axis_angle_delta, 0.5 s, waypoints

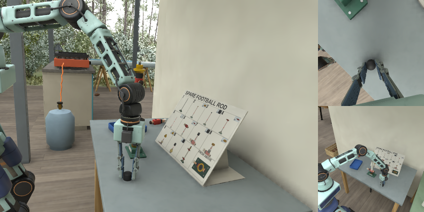R 507 -346 27, 0 0 -100, 89 -45 0, 30. Base. Camera 312 -1081 453, 36 90 -23, 93 -35 7

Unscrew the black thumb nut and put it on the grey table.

position: 0.0 0.1 -0.4; rotation: -0.18 -0.52 0.83 0.1; gripper: 1.9
base: 0.0 0.0 0.0
